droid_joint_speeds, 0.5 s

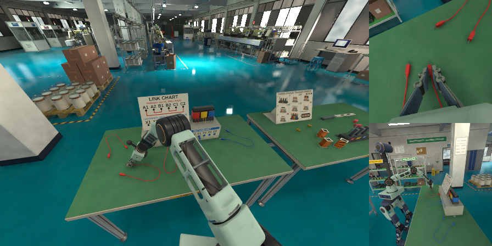R joints -37 66 7 73 52 30 -101, 463 556 24, -6 59 -80, 99 10 0, 12. Torso joints 402. Base. Camera 6 142 751, 79 7 -61, 9 -100 0

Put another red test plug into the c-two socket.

[0.01, -0.07, -0.01, 0.06, -0.01, 0.01, 0.02, 1.00, 0.000, 0.000, 0.000, 0.000]
